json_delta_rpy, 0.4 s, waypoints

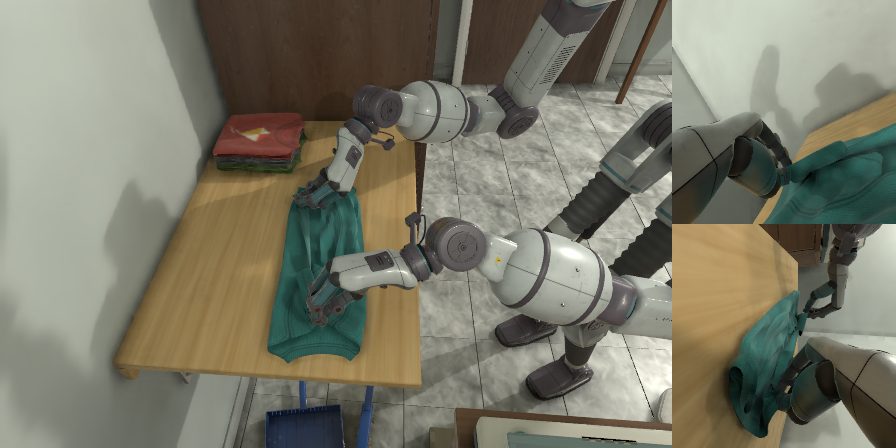R 703 -221 823, 78 -26 -58, 32 95 0, 0, tips 22 51 151, 31 70 154, 6 70 153. L 758 83 833, 62 0 -78, -78 -1 -62, 0, tips 21 -54 150, 30 -72 154, 6 -63 151. Base. Camera 827 501 1491, -17 -67 -72, -94 32 -7

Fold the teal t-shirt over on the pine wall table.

{"right": {"position": {"x": -0.1, "y": 0.0, "z": -0.4}, "rotation": {"roll": 0.0, "pitch": -0.1, "yaw": 0.0}, "thumb": {"thumb_x": 1.5, "thumb_y": 19.3, "thumb_z": -8.0}, "index": {"index_x": -1.1, "index_y": -15.1, "index_z": -6.1}, "middle": {"middle_x": 0.7, "middle_y": -5.6, "middle_z": -2.7}}, "left": {"position": {"x": -2.7, "y": 0.9, "z": -3.0}, "thumb": {"thumb_x": 3.6, "thumb_y": -17.9, "thumb_z": -7.7}, "index": {"index_x": -1.2, "index_y": 17.9, "index_z": -7.2}, "middle": {"middle_x": 0.1, "middle_y": 1.1, "middle_z": -0.6}}, "base": {"forward": 0.1, "left": -0.1, "turn_left": 0.0}}
